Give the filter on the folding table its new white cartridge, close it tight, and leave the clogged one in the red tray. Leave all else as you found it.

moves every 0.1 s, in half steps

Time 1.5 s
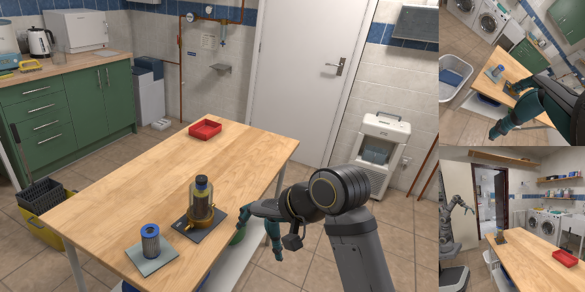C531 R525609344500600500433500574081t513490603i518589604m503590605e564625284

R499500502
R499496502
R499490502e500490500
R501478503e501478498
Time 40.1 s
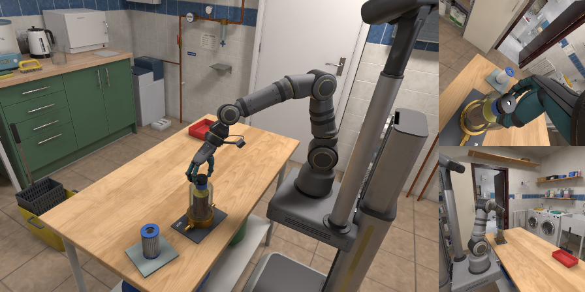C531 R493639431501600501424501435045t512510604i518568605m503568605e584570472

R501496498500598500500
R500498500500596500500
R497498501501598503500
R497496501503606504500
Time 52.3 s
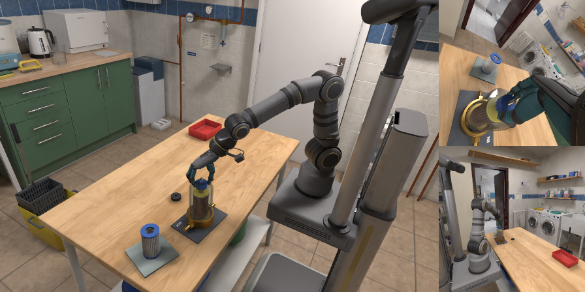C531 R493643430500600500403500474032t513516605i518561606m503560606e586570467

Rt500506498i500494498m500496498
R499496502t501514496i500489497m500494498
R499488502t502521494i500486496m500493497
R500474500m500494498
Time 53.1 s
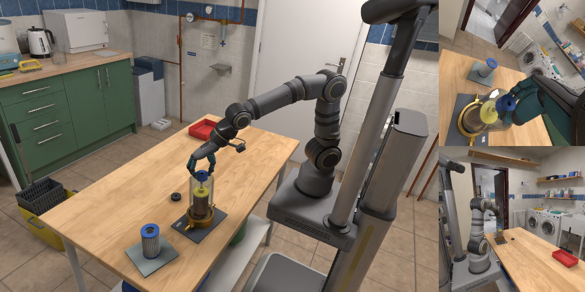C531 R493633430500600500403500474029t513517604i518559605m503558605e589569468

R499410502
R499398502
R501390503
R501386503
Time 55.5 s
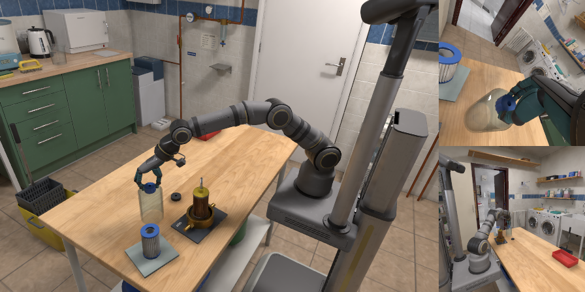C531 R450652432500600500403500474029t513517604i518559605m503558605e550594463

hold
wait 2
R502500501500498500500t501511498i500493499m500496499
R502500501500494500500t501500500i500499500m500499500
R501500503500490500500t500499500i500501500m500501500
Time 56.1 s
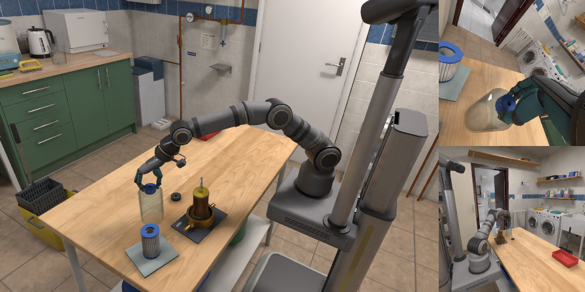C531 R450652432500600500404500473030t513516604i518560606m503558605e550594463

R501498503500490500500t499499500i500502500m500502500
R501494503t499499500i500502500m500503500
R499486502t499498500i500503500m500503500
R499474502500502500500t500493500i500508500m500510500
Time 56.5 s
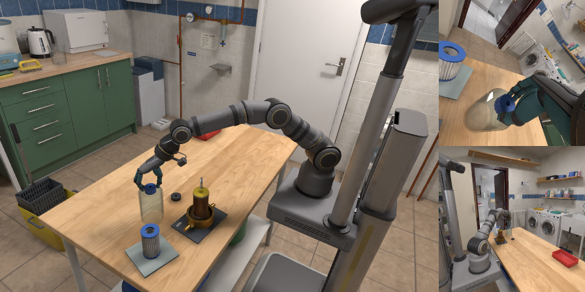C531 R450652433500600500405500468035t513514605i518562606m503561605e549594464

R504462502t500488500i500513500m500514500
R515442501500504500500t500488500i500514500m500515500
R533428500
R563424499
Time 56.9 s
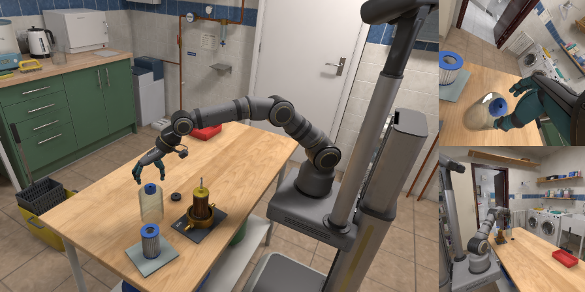C531 R451644432500600500405500470060t513503605i518575606m503575606e552590464

R590430497500502500500
R615444495
R624458495499504497500
R624474495
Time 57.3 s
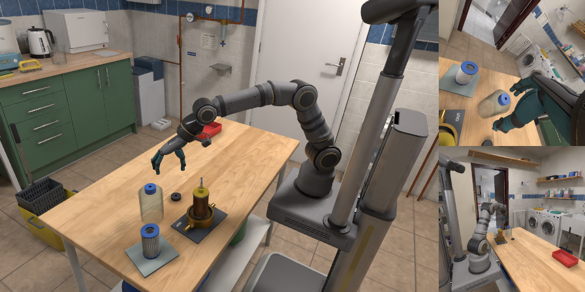C531 R471632431499600500404499471065t513500605i518578606m503578605e570576466

R615486495501504498500
R597500497
R576510499501502498500
R549516499499502497500
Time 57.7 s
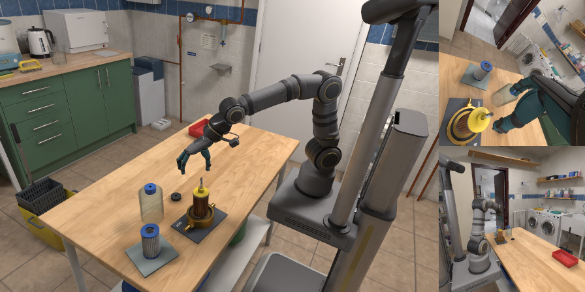C531 R489631430499600500404499473065t513500605i518578606m503578605e586570467

R529516500
R511512501
R504508502
hold
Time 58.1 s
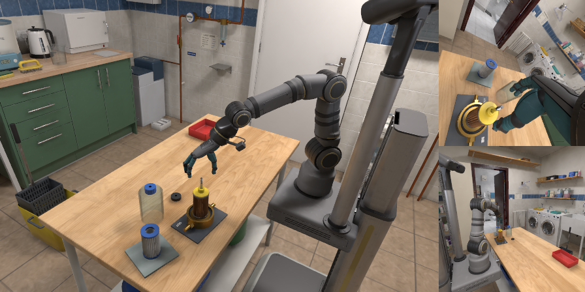C531 R493634430500600500403500474065t513500605i518578606m503578605e589569468

hold
hold
R499520502t500502500i500498500m500497500
R501542503t500508500i500493500m500492500
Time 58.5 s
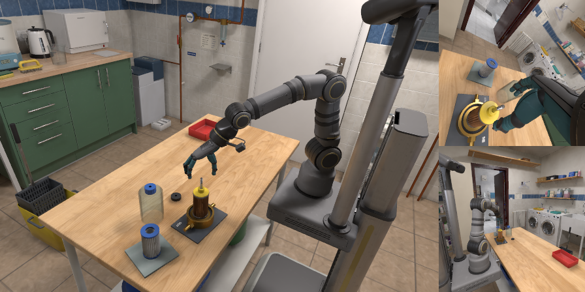C531 R493636430500600500403500474063t513501605i518577606m503577605e588569468

R501562503t500512500i500489500m500488500
R501566503t500511500i500489500m500488500
R501556503t500511500i500489500m500488500
R501542503t500510500i500488500m500488500
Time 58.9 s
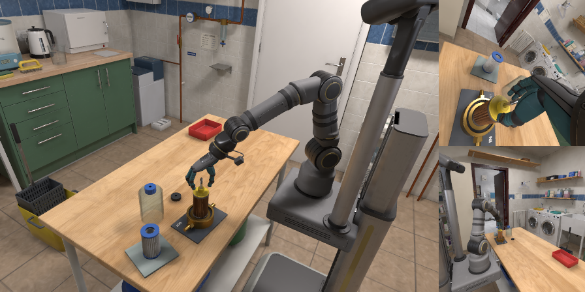C531 R493647430500600500403500474036t513514605i518563606m503562606e585570467

R501522503t500510500i500487500m500487500
R499510502t500510500i500487500m500489500
R499504502t500511500i500493500m500494500
Rt500501499i500497499m500498499
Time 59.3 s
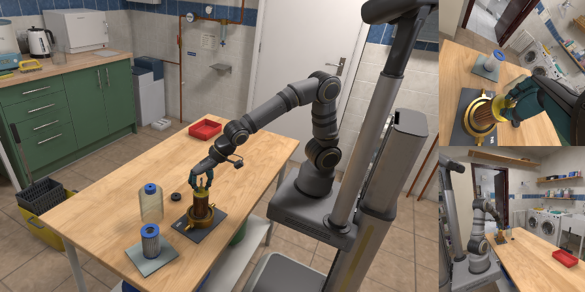C531 R493649430500600500403500474016t513523605i518552606m503551606e584570467

Rt501505498i499495498m500498499
Rt501510496i499492497m500496498
R501494503t501513496i499491497
R501488503t501513497i499490497m501495498
R501476503
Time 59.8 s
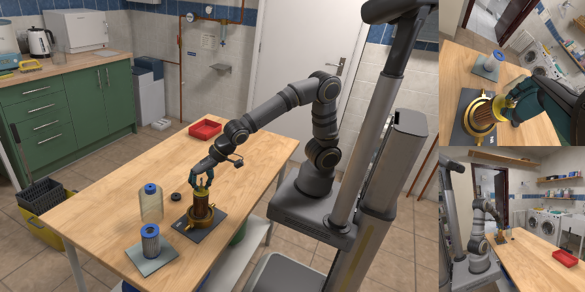C531 R493648430500600500403500474015t513524604i517552606m503551605e584570467

R501466503
R501452503
R501442503
R501430503
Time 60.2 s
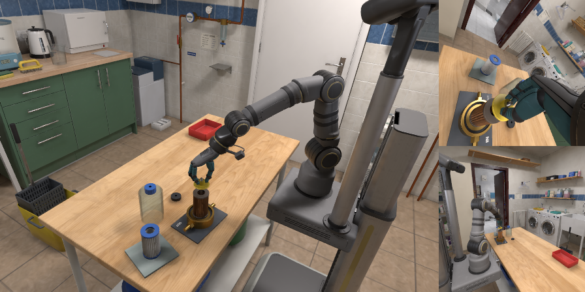C531 R493640430500600500403500474015t513524604i517552606m504551605e587570467

R500426509
R499448544
R498484583
R498526610
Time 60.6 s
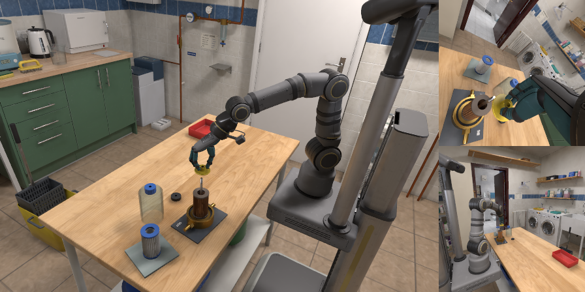C531 R493632439500600500403500474015t513524604i517551606m504550605e591569469

R497554614
R497578607
R499592599
R500602589
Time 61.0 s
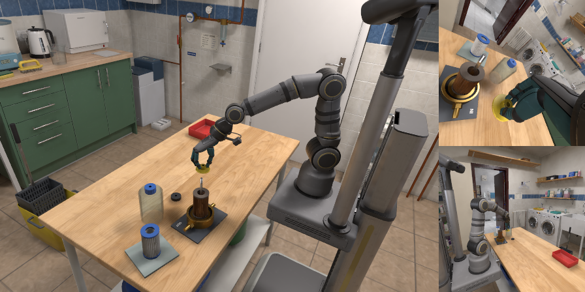C531 R492646458500600499403500474015t513524604i517551606m504550605e590569471

R500608575
R498608559
R498602546
R501592531e448520521
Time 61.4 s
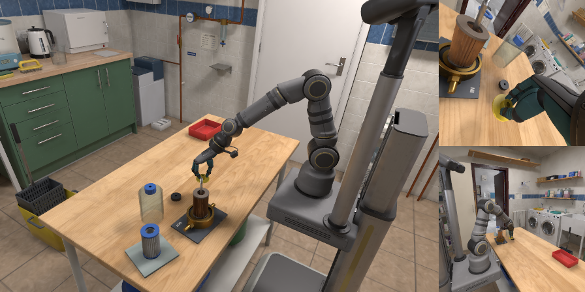C531 R492666468500600500403500474015t513524604i517551606m504550605e580571475

R500580522
R501568512
R501552507
R500536504
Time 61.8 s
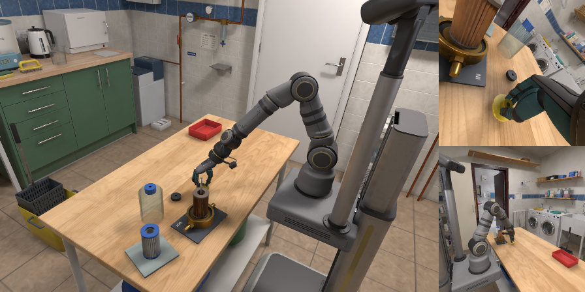C531 R492678470500600500403500474015t513524604i517551606m504550605e573575480

R501522503
R499514502
R500508500
hold
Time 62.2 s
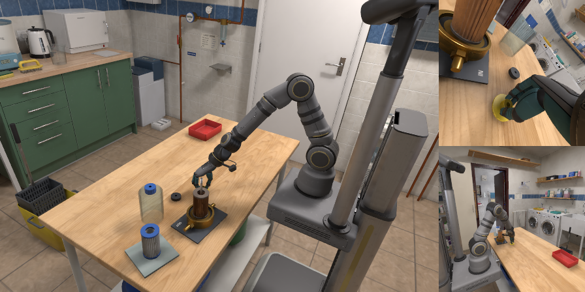C531 R492680470500600500403500474015t513524604i517551606m504550605e571577484

hold
hold
R499500502500496500500t500507498i500495498m500498499
R499500502500494500500t500501500i500499500m500499500
R501500503500490500500t500499500i500501500m500501500
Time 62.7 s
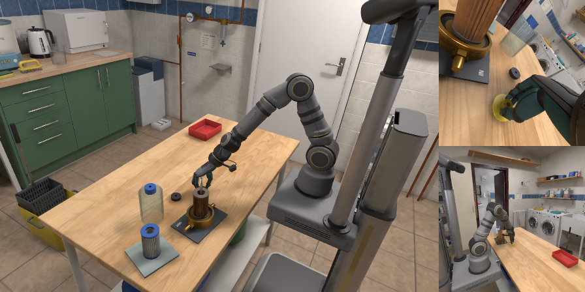C531 R492681470500600500404500473015t513523605i517551606m504550605e570577484

R501496503500490500500t500499500i500502500m500502500
R502480501499494502500t500498500i500502500m500503500
R500460500t500497500i500503500m500503500
R502438496498502504500t500492500i500510500m500510500
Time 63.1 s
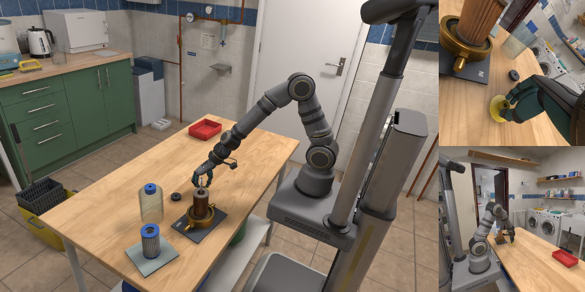C531 R492679470500600500405500468020t513521605i517554606m504553605e572576483

R501420494t500488500i500514500m500514500
R500402482498502504500t500484500i500517500m500518500
R501390470499502502500t500483500i500517500m500518500
R501386452499504502500t500482499i500518499m500518499
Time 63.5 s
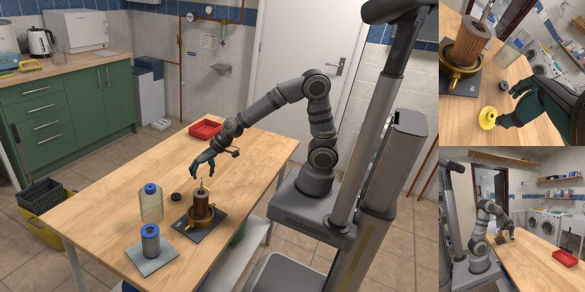C531 R492661467497600499405497469055t512505605i517572606m504572606e582571475

R502388436499504502500t500484498i500514499m500518500
R500396420498504504500i500511498
R502406408
R503418397498502504500
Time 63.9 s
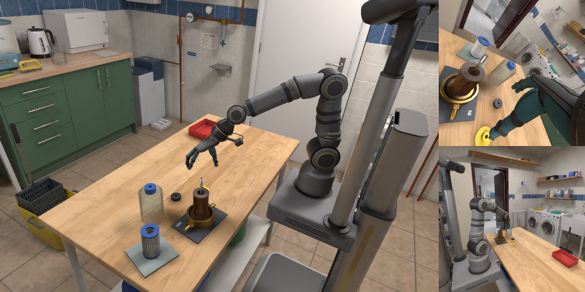C531 R492642453495600499404495471081t512489603i518588604m504589606e592569471

R502432390498502504500
R503460393498502504500
R502488403498502504500
R501524438498502504500
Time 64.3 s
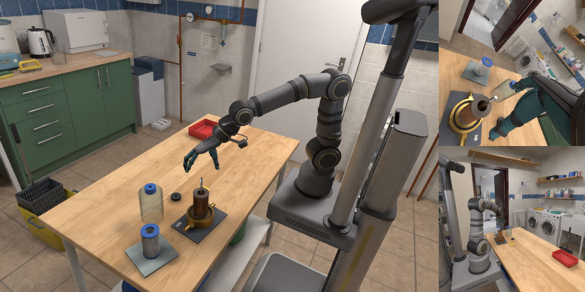C531 R493633434493600499404493472081t512489603i518589604m504590606e592569469

R500546471
R500548496497502501500
R501534503497502501500
R501520503499502502500
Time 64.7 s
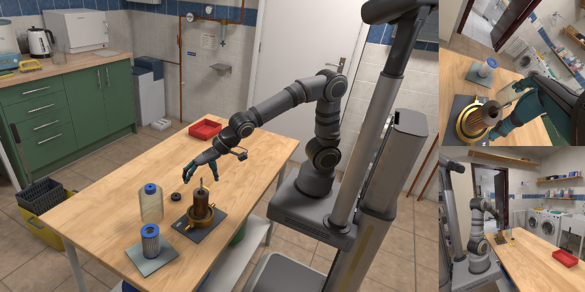C531 R493641430492600498404492474081t512489603i518589604m504590606e589569468

R501510503
hold
hold
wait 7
R499522502t500509501i500492501m500496499
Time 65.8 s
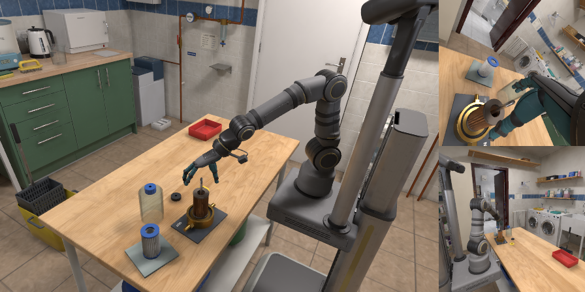C531 R493642430491600498404491474081t512489603i518589604m504590606e589569468

R501546503t500514501i500487501m500490499
R501562503t500516501i500485501m500489500
R501558503t500513500i500488500m500487500
R501540503t500511500i500489500m500487500
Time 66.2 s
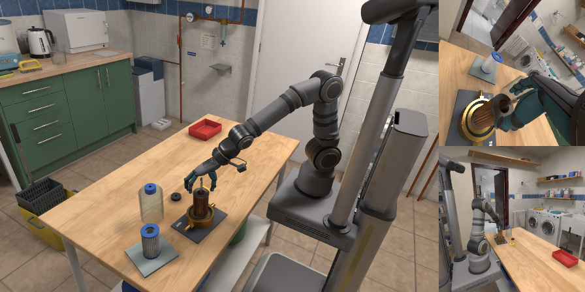C531 R493650430491600498404491474062t513503604i517575605m504580605e585570467

R501524503t500506500i500495500m500488500
Rt500501500i500501500m500495500
Rt500502500i500499500m500501500
R499496502500506500500t500509500i500495500m500499500
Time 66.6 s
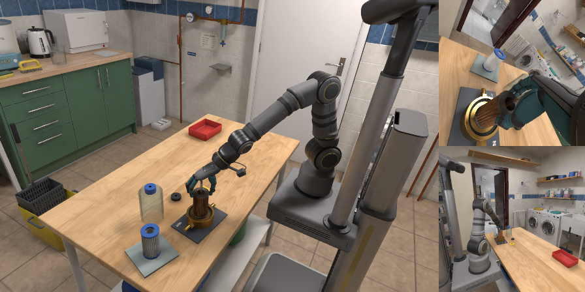C531 R493654430491600498404491474050t513508604i518571605m504570605e584571467

R499488502500512500500t501515498i500490499m500497499
R499474502500518500500t501518498i500488499m500494499
R499460502500518500500
R499446502499518502500t501517498i499488499m500493499
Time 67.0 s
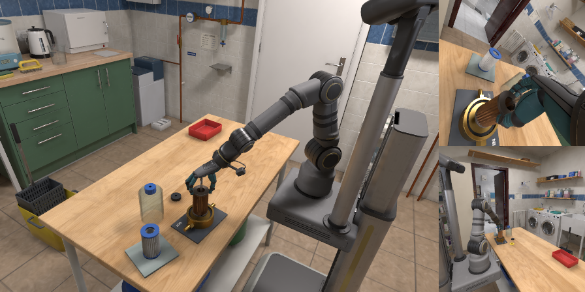C531 R493651430491600499402491483047t513510604i518569605m504570605e586570466

R501436503499518502500
R501422503500518500500m500494499
R501412503500518500500
R499398502500516500500
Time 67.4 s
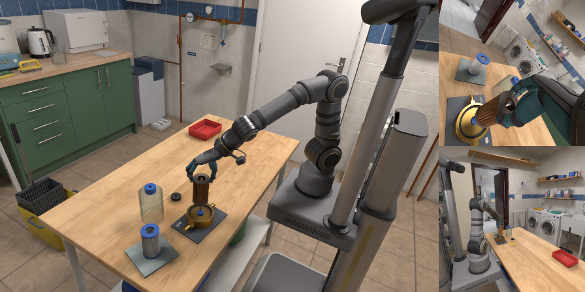C531 R493640431491600500401491493047t513510605i518569605m503570605e590569467

R499392502500516500500
R500386500500516500500
R500388509500518500500
R499408544500518500500
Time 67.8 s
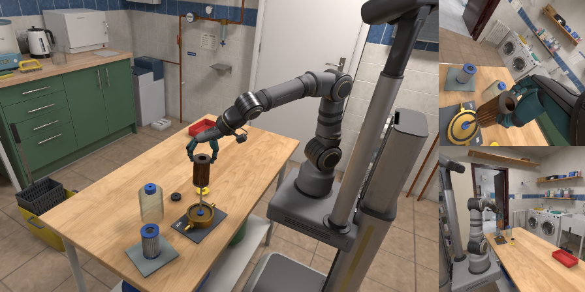C531 R493621430491600500400491503047t513510605i518569605m503570605e593569468

R496436587500518500500
R496464620500518500500
R495482631500518500500
R495492635500518500500
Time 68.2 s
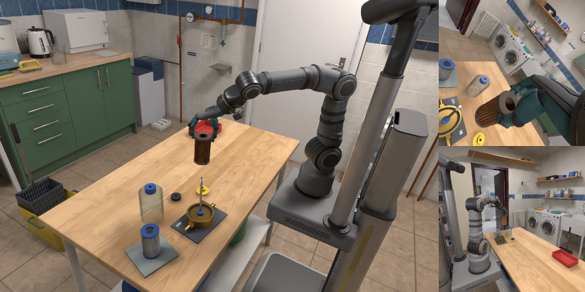C531 R492610448491600501402491516047t513510605i518569605m503570605e598568470

R495498635500518500500
R497502636500518500500
R497504636501518498500
R495506635501518498500
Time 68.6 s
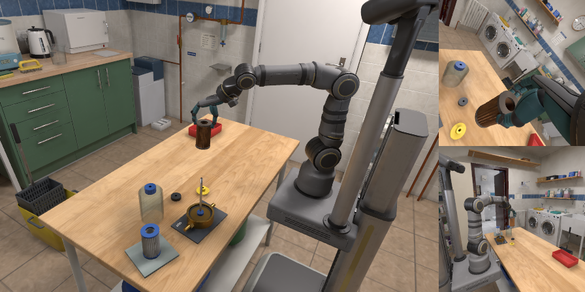C531 R492610473491600502404491527047t513510605i518569605m503570605e600568472

R495510635500518500500
R495512635502518501500
R495512635502518501500
R496514633500518500500t500518497
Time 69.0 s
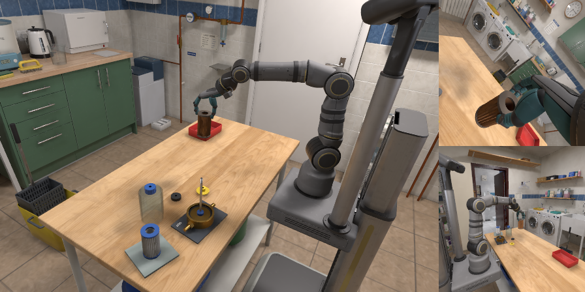C531 R491612497492600503408491537047t513510605i518569605m503570605e597568473

R496516633500518500500
R496518633500518500500
R496518633502518501500
R496522633502518501500
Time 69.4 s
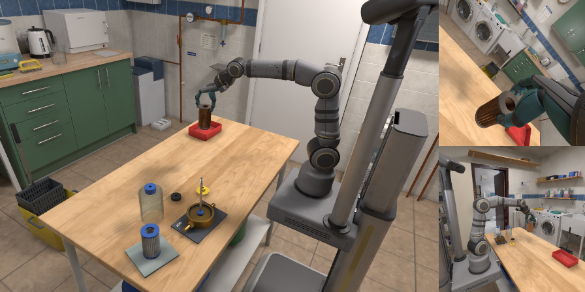C531 R490615521492600504412492547047t512510604i518569605m503570605e589569476

R496524633502516501500
R496526633500516500500
R497528632500518500500
R498530630500518500500e435536544
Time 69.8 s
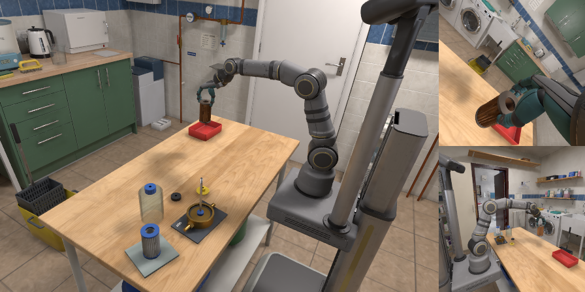C531 R489619542493600505417492555047t512510604i518569605m503570605e577574483

R496534629502518501500
R494538628502518501500
R497542627502518501500
R496550624501518503500
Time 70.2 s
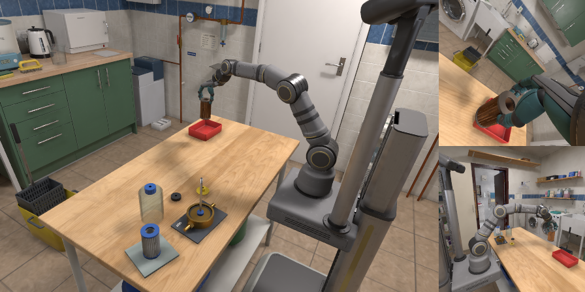C531 R488627568494600505424492565047t512510604i518569605m503570605e566583493

R496556620501518503500
R496564611501518503500
R497570598502518501500
R500570575502518501500
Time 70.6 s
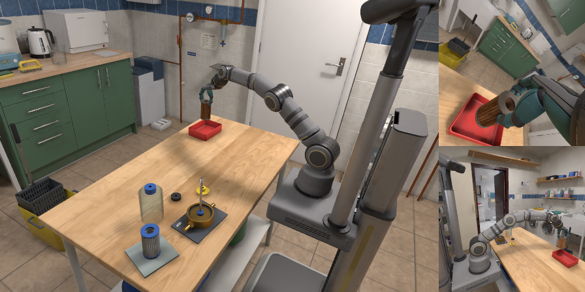C531 R488638589494600506432492573047t512510604i518569605m503570605e559598508

R500566551502518501500
R498552528502514501500
R497536512502510501500
R498518504500506500500
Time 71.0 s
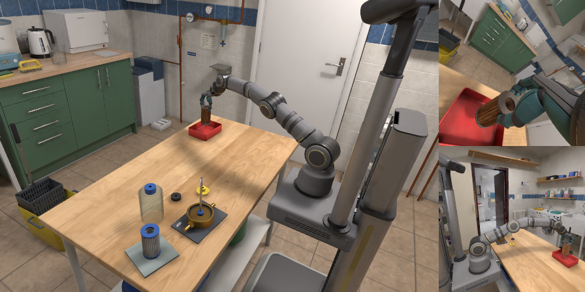C531 R488648596495600507439491579047t512510604i518569605m503570605e557607512

hold
hold
hold
R500512500
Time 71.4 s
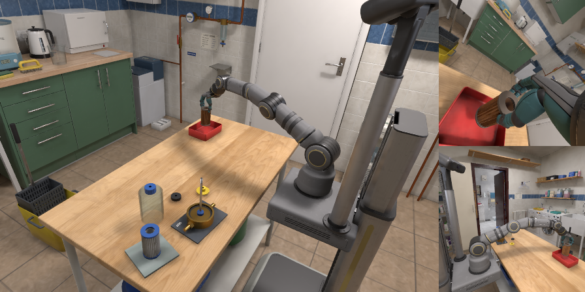C531 R488649596495600507440491580047t512510604i518569605m503570605e557607512

R500526500
R500540500
R502544501
R503546499
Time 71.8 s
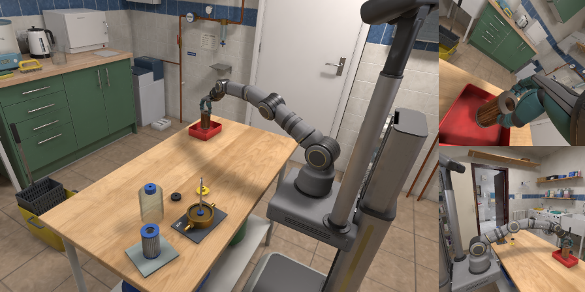C531 R488656596495600507440491580047t512510604i518569605m503570605e556608512

R503540499
R500528500
R500516500
hold
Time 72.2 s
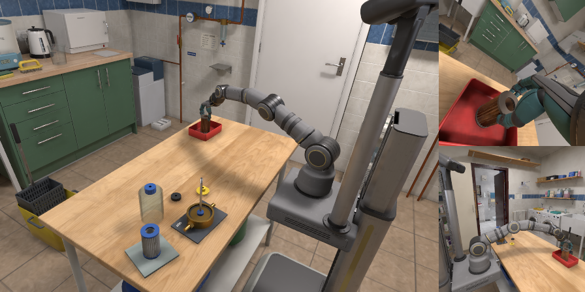C531 R488662596495600507440491580047t512510604i518569605m503570605e555608512

hold
hold
R502500501500496500500t501513498i499491499m501496499
R502500501500494500500t500504500i500497500m500498500
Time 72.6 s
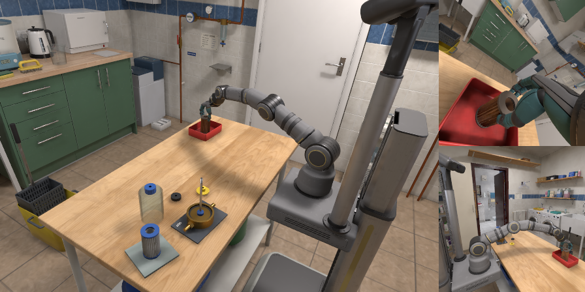C531 R488662596495600507440491580047t512510604i518569605m503570605e556608512

R502500501500490500500t500499500i500501500m500501500
R500494500500490500500t500499500i500502500
R500478500500486500500t500499500i500502500m500502500
R501460498501484498500t500498500i500502500m500503500
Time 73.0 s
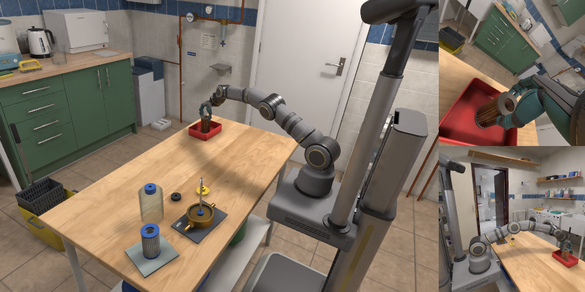C531 R488661596495600507435491575051t512508604i518571605m503571605e557608513

R499444484501482498500t500494500i500505500m500506500
R496438463501480498500t500489500i500510500m500511500
R490440433498480499500t501485499i500512500m500515500
R487448407498480499500t501487499i500510500m500513500
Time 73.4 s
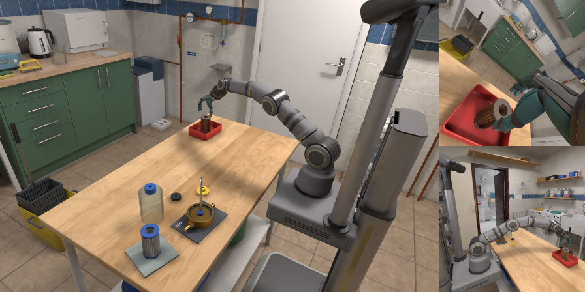C531 R487651590495600507426492567071t512498605i518581606m503582605e559601510

R484458386498480499500i500508499
R483466379499480497500
R483474374499480497500
R481480373499480497500
